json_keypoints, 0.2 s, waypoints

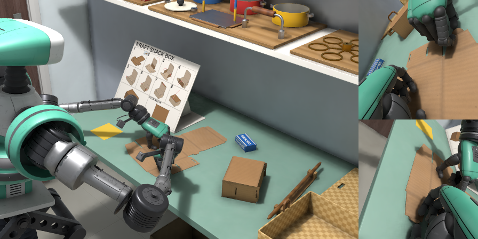R 472 -104 0, 12 -2 -99, 22 97 0, 8, tips 17 31 106, 18 64 108, 6 44 75, -10 40 67, -22 39 60. L 550 29 -1, 16 -6 -98, -46 88 -13, 20, tips 17 -22 105, 17 -71 107, 6 -43 74, -10 -40 66, -21 -39 60. Base. Camera -254 -1245 984, 50 72 -49, 82 -57 0
{"right": {"points": [458.5, -100.9, 118.8, 469.2, -117.5, -0.4, 475.5, -90.2, -0.3], "thumb": [17.4, 30.5, 106.2], "index": [17.7, 63.5, 107.8], "middle": [6.3, 43.5, 74.5], "ring": [-9.7, 40.1, 66.6], "little": [-21.5, 39.0, 60.0]}, "left": {"points": [530.4, 36.2, 117.6, 540.5, 46.0, -3.2, 558.6, 11.0, 2.0], "thumb": [16.6, -22.5, 105.4], "index": [16.9, -71.2, 107.4], "middle": [6.2, -43.1, 74.4], "ring": [-9.6, -40.0, 66.2], "little": [-21.1, -38.7, 59.7]}, "base": [0.0, 0.0, 0.000]}

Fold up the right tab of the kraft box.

{"right": {"points": [460.5, -85.0, 119.6, 470.7, -103.1, 0.5, 477.0, -75.4, 0.3], "thumb": [17.2, 30.3, 105.6], "index": [17.6, 63.2, 107.7], "middle": [7.0, 43.7, 74.3], "ring": [-9.0, 40.2, 66.1], "little": [-20.6, 39.0, 59.1]}, "left": {"points": [528.5, 36.6, 102.2, 537.4, 47.2, -19.0, 557.5, 8.5, -12.9], "thumb": [21.9, -17.8, 110.2], "index": [16.9, -71.3, 107.3], "middle": [6.2, -43.1, 73.7], "ring": [-9.6, -40.1, 66.2], "little": [-20.9, -38.6, 59.7]}, "base": [-0.1, -0.3, 0.000]}
